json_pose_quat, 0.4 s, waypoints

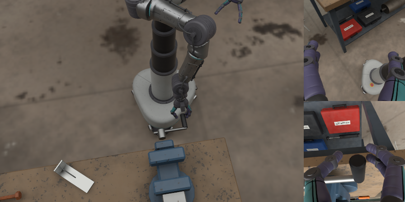R 311 -322 922, 25 -23 -94, 71 71 2, 29, tips 0 -21 96, 8 20 97, -8 20 97. L 257 70 1097, 12 -81 -57, -99 -9 -8, 83, tips 0 50 96, 8 -49 97, -8 -49 97. Camera 532 -773 2137, -27 32 -91, 81 59 -3
{"right": {"position": [0.311, -0.322, 0.922], "rotation": [0.165, 0.378, 0.909, -0.059], "gripper": 0.029, "thumb": [0.000, -0.021, 0.096], "index": [0.008, 0.020, 0.097], "middle": [-0.008, 0.020, 0.097]}, "left": {"position": [0.257, 0.070, 1.097], "rotation": [0.284, 0.644, -0.610, 0.365], "gripper": 0.083, "thumb": [0.000, 0.050, 0.096], "index": [0.008, -0.049, 0.097], "middle": [-0.008, -0.049, 0.097]}}

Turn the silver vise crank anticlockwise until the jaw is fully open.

{"right": {"position": [0.335, -0.343, 0.897], "rotation": [0.166, 0.378, 0.909, -0.059], "gripper": 0.016, "thumb": [0.000, -0.014, 0.096], "index": [0.008, 0.012, 0.097], "middle": [-0.008, 0.012, 0.097]}}
